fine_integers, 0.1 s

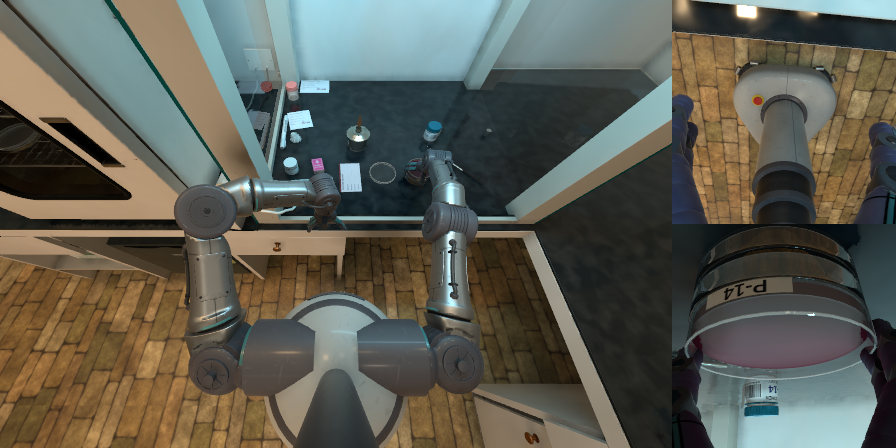R 566 -288 41, 56 -11 -82, 18 98 0, 82, tips 0 -48 97, 8 45 97, -8 44 97. L 324 28 74, 0 0 -100, 0 -100 0, 83, tips 0 50 96, 8 -49 97, -8 -49 97. Camera 44 0 643, 46 0 -89, 0 -100 0
56634,-28753,4105,2317,25219,-757,8168,0,-4812,9651,760,4529,9695,-760,4442,9695,32446,2773,7363,-31415,-12,-15,8320,0,5004,9598,760,-4933,9671,-760,-4933,9671

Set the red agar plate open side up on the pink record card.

56643,-28743,4061,2320,25221,-740,6684,0,-3612,10051,760,3429,9895,-760,3563,9835,32450,2772,7362,-31416,-14,-20,8320,0,5004,9598,760,-4933,9671,-760,-4933,9671
